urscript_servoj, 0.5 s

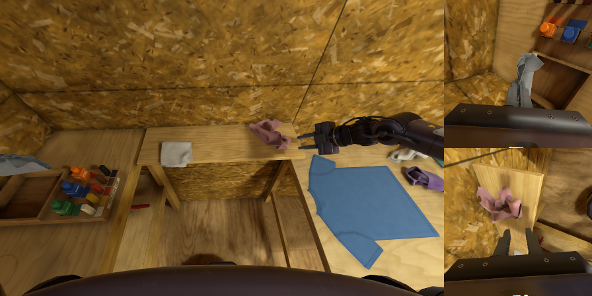R joints 99 72 -121 93 -28 20 -167, 570 -312 1113, 43 51 -74, -83 -9 -55, 30. L joints 55 113 -65 97 -45 10 8, 417 650 1222, 55 13 -82, -80 -19 -57, 3. Torso joints 930. Base. Head 0 52. Camera 130 1 1635, 62 0 -79, 0 -100 0
servoj([1.7251, 1.2614, -2.1149, 1.6290, -0.4954, 0.3517, -2.9067]) # right
rq_move(187) # right
servoj([0.9583, 1.9793, -1.1390, 1.6862, -0.7869, 0.1662, 0.1316]) # left
rq_move(248) # left
set_torso([0.930])
set_base([0.000, 0.000, 0.0000])
set_head([0.0002, 0.9002])

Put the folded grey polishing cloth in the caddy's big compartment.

servoj([0.9295, 1.9310, -1.2783, 1.5892, -0.6280, 0.1813, 0.1035]) # left
rq_move(254) # left
set_base([0.000, 0.000, -0.0002])
set_head([-0.0011, 0.9000])
